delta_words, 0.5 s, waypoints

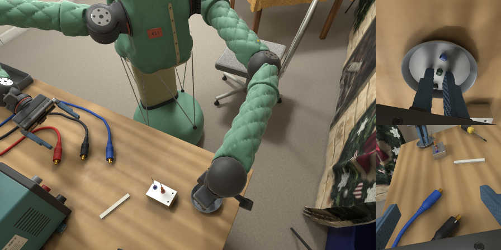R -408 574 436, 82 42 -40, -47 8 -88, 110. L 27 684 267, -18 97 19, -70 0 -71, 14. Camera 704, -3 79 61, 100 4 0

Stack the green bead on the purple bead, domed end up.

R right 0 L right 0 tipaway 0 close 6
